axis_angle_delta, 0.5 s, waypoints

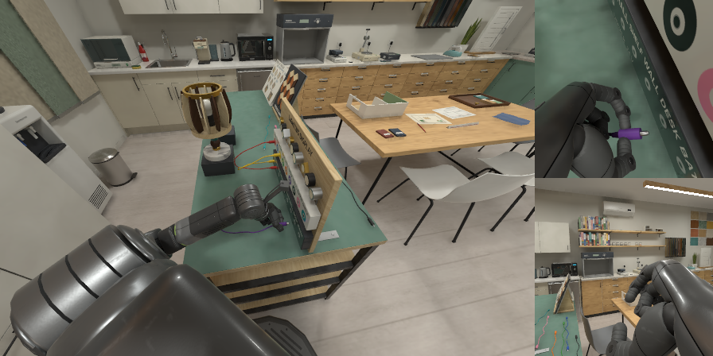R 384 -332 453, 38 79 -49, 78 1 62, 15, tips 17 25 107, 17 68 108, 6 43 75, -10 40 66, -22 39 60. L 361 198 51, 6 -59 -80, -64 -64 42, 0, tips 16 -35 106, 24 -55 107, 6 -45 62, -10 -44 55, -22 -42 50. Base. Head 35 44. Camera 59 46 609, 59 41 -69, 57 -82 0

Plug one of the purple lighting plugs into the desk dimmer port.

right position: 0.0 0.0 0.0; rotation: -0.23 0.97 0.01 0.1; gripper: 1.5; thumb: 0.0 0.0 0.0; index: 0.0 0.0 0.0; middle: 0.0 0.0 0.1; ring: 0.0 0.0 0.0; little: 0.0 0.0 -0.1
left position: 1.4 -1.4 0.3; rotation: -0.08 -0.07 0.99 0.3; gripper: 0.0; thumb: 0.4 -1.1 -0.6; index: -0.4 1.0 -0.7; middle: 0.0 0.0 0.0; ring: 0.0 0.0 0.0; little: 0.1 0.0 0.0
head: -0.1 -0.1
